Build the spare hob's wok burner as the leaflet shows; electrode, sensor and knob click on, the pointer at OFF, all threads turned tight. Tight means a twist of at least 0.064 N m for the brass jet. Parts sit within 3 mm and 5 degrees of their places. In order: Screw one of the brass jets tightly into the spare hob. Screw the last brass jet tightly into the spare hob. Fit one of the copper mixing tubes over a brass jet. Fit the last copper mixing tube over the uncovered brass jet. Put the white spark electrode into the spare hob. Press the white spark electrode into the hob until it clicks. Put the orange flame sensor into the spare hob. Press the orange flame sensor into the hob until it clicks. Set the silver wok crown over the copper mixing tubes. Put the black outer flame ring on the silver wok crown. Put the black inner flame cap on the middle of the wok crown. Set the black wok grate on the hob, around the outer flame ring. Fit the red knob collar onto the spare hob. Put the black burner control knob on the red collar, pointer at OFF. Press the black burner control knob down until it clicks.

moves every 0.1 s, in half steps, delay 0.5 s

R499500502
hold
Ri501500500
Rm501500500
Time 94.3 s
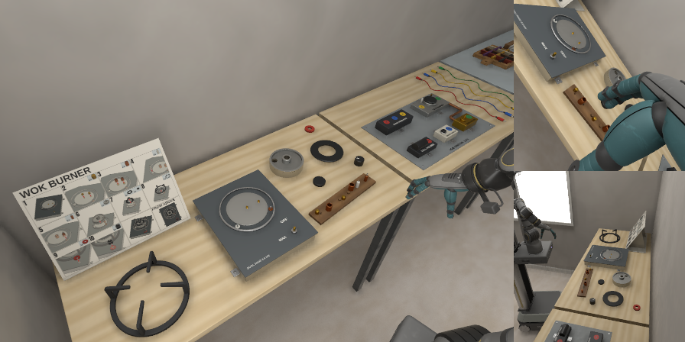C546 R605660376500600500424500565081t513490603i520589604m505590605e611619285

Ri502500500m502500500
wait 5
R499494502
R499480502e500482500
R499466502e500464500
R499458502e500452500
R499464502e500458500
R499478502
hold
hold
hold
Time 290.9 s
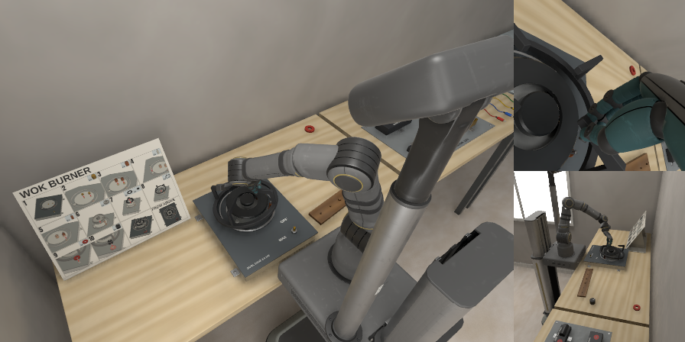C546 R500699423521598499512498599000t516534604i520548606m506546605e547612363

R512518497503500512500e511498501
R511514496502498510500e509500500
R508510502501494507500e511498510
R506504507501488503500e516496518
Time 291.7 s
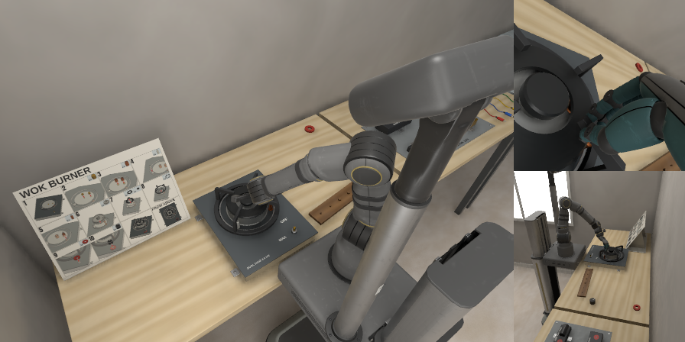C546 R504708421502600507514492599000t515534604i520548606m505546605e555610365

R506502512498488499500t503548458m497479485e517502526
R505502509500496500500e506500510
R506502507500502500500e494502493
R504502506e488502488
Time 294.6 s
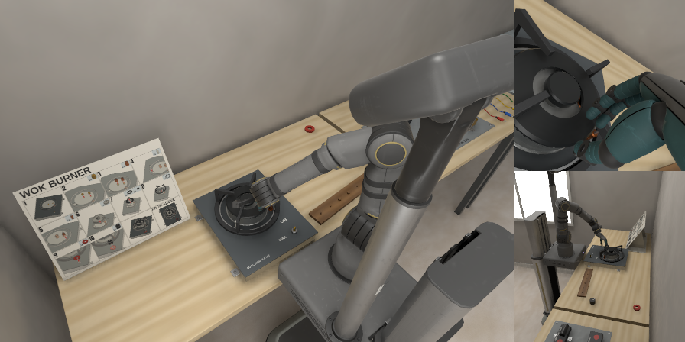C546 R502703412500600504501496600025t513520605i520558606m506558605e566609375

R502538501
R501538503
R501532503
R501524503
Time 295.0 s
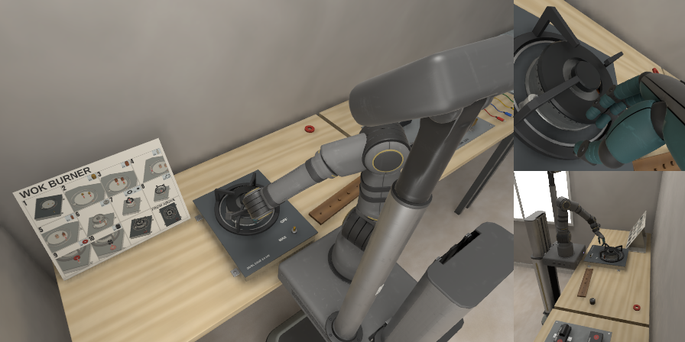C546 R498704402500600501502499600025t513520605i520558606m506558605e562609371

R501514503
hold
R501502503
hold
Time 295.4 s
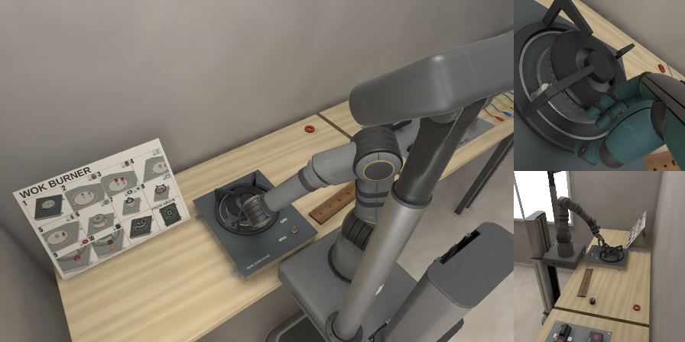C546 R498710401500600500502500600025t513520605i520558606m506558605e556610366

hold
R501498503
R500498504
R499498506
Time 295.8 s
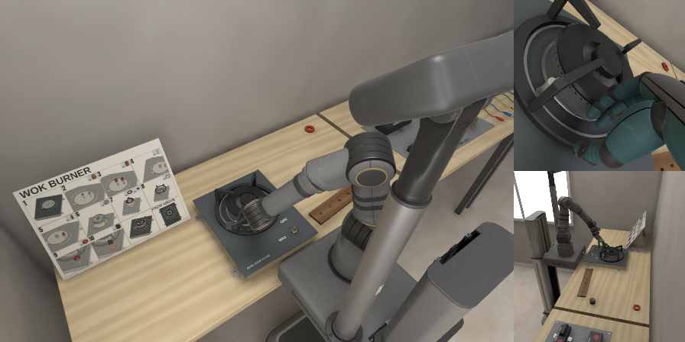C546 R498714401500600500502500600025t513520605i520558606m506558605e554610364

R498498508
R498498510
R499498511
hold
R499500506
R500500504
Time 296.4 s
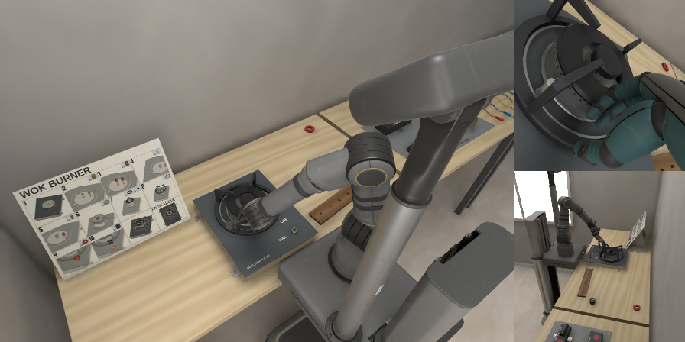C546 R498714402500600500502500600025t513520605i520558606m506558605e554610364

Ri500500499
hold
hold
hold
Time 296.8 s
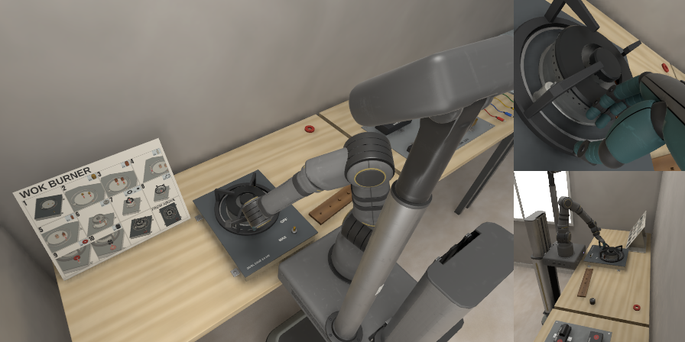C546 R498713403500600500502500600024t513520605i520557606m506558605e553610364

R502498496m499501500
R503496493
R503494493
R504490497
R502486501m501500500
R502480505
R507470519
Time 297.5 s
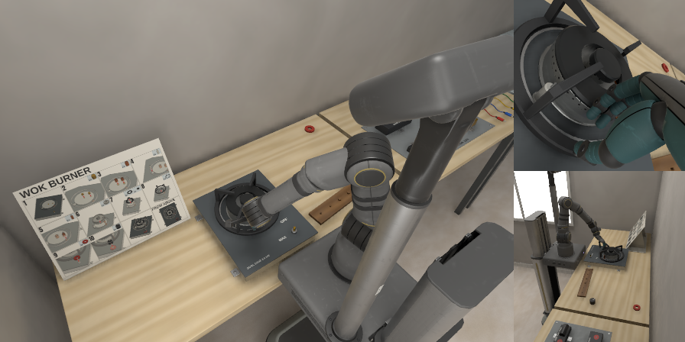C546 R497713403500600500502500600024t513520605i520557605m505558605e553610364

R513462537500502500500
R523458568500504500500
R532460597
R540472621500506500500
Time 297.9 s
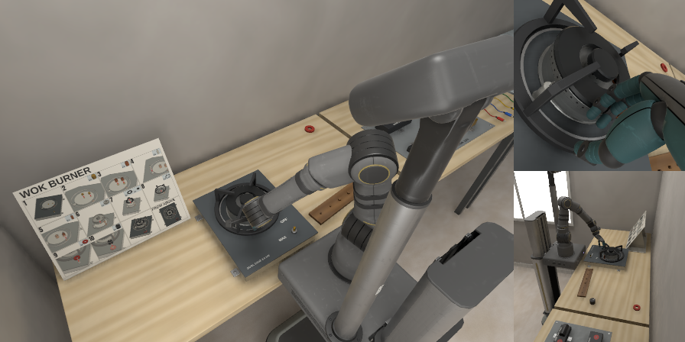C546 R498712402500600500502500600025t513520605i520557605m505558605e555610365

R545486634502506501500
R548502642503506499500
R547512644503506499500e430506469
R549520645503506499500
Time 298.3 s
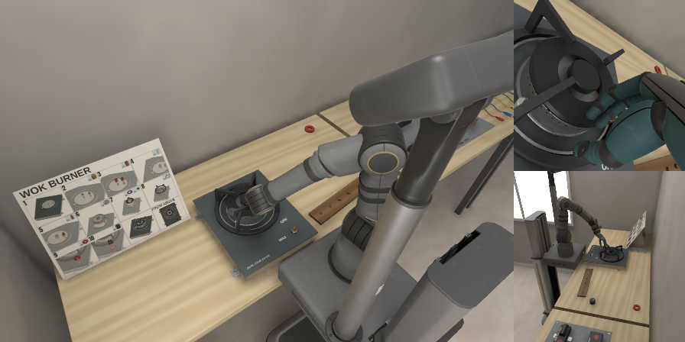C546 R500705409500600500504500600025t513520605i520557605m506558605e561609371

R546522646504506502500
R547524648504506502500
R546528650
R549530649502506501500
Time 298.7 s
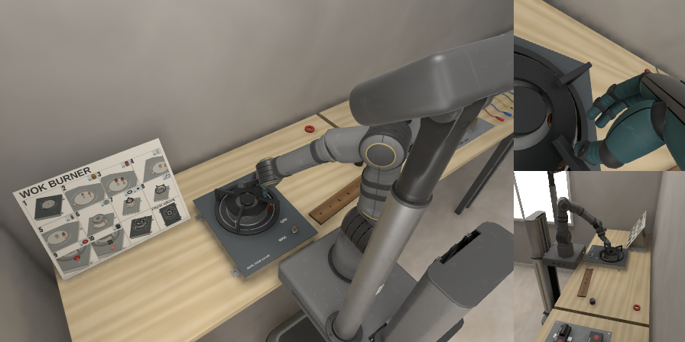C546 R508703431500600500507500600025t513520605i520557605m506558605e564609375

R548530647502506501500
R548530647502506501500
R548530647502506501500
R549530645502506501500
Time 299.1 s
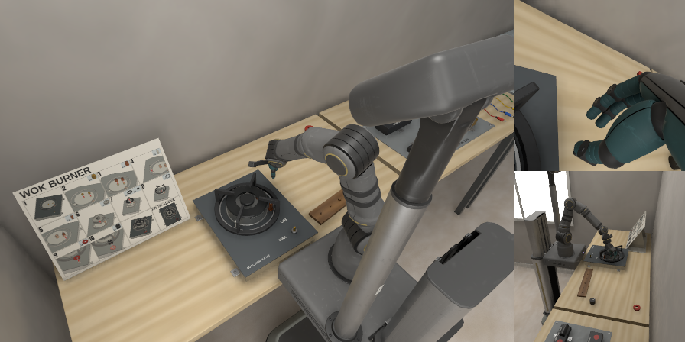C546 R515707455500600500510500599025t513520605i520557605m506558605e547612372

R547530644502506501500
R547530644
R545530643501506503500
R543530633
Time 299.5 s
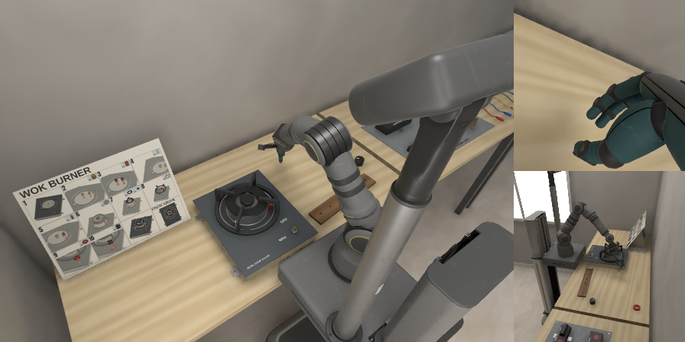C546 R523712479501600501514499599025t513520605i520557605m506558605e539619388

R539526620501506503500
R530522591
R520516565
hold
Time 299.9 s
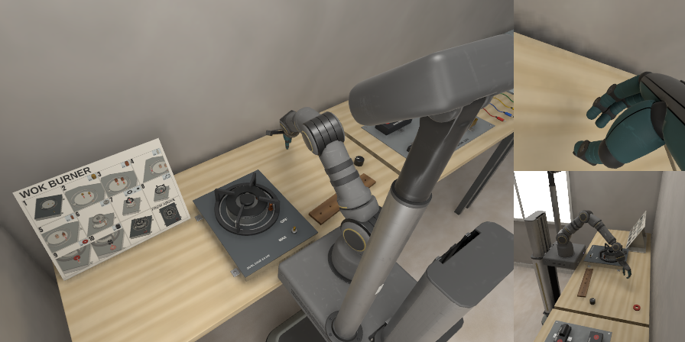C546 R531716504502600501517498599025t513520605i520557605m506558605e540629408

R504504515502500501500
hold
hold
hold
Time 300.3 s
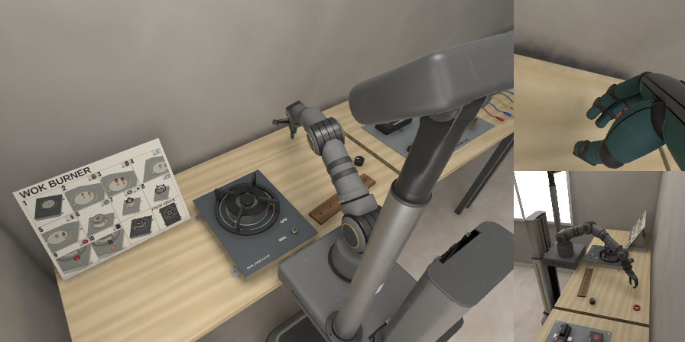C546 R538720523501600501520499598025t513520605i520557605m506558605e546644423

hold
hold
R498500499
hold
hold
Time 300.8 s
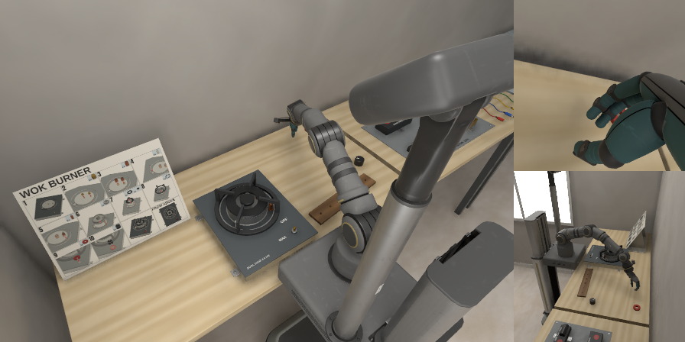C546 R539721526501600502520498598025t513520605i520557605m506558605e548648426

hold
B500499500
B502491500
R500498500 B506477500
B510462500
B513451500
B514447500
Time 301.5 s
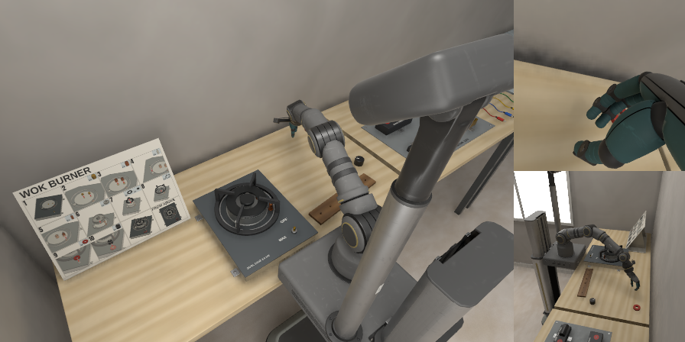C546 R539721526500600502520498598025t513520605i520557605m506558605e548648426

B513449500
B511457500
B508470500
B504486500
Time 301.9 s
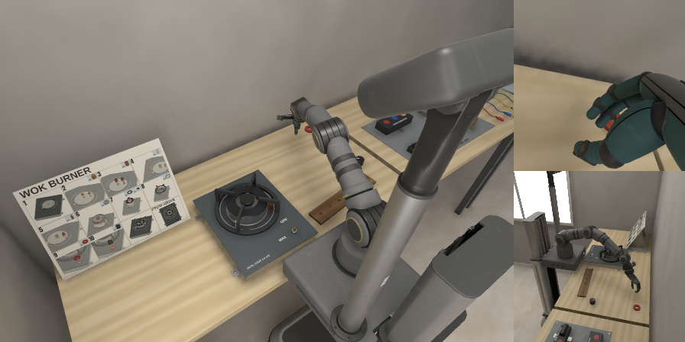C546 R544721532501600502520498598025t513520605i520557605m506558605e554648432

hold
hold
hold
hold
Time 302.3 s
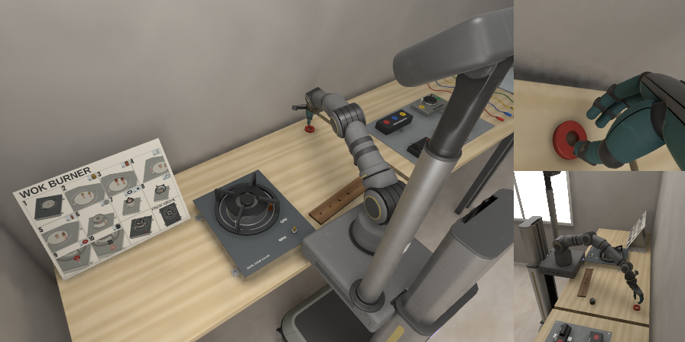C546 R559721549500600502520498598025t513520605i520557605m506558605e568648448

hold
hold
R499506497t500498500i500503501m500502500
R497516496t500492500i500509501m500508500
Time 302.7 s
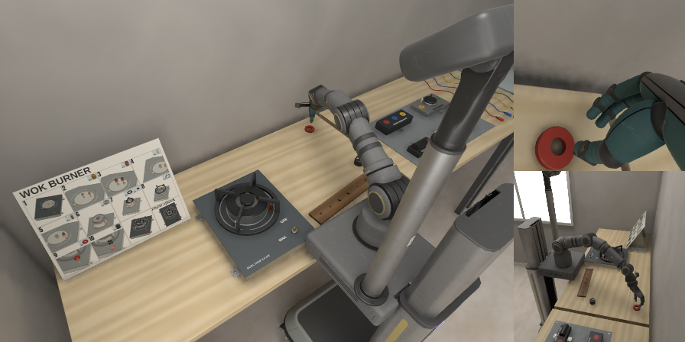C546 R561721551500600502520498598025t513520605i520557605m506558605e571648451

R496530494t500487500i500513500m500513500
R494538493t500486500i500514500m500514500
R495542491
R496540494
R497536496
